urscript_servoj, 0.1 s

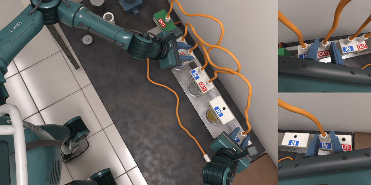R joints 71 52 -82 95 45 -41 44, 634 -233 186, 75 21 -62, 26 -96 0, 29. L joints 70 32 -79 92 35 -53 49, 635 81 188, 73 -25 -63, -35 -94 -4, 29. Torso joints 420. Base. Camera 320 -148 1140, 11 20 -97, 87 -50 0
servoj([1.2418, 0.9159, -1.4319, 1.6612, 0.7821, -0.7121, 0.7711]) # right
rq_move(187) # right
servoj([1.2212, 0.5637, -1.3867, 1.6024, 0.6185, -0.9235, 0.8615]) # left
rq_move(187) # left
set_torso([0.420])
set_base([0.000, 0.000, 0.0000])

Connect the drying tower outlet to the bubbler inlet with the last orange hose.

servoj([1.2476, 0.9785, -1.4360, 1.7492, 0.8033, -0.7434, 0.7565]) # right
rq_move(180) # right
servoj([1.2360, 0.6248, -1.4064, 1.7024, 0.6333, -0.9541, 0.8736]) # left
rq_move(180) # left
set_base([0.000, 0.000, 0.0001])
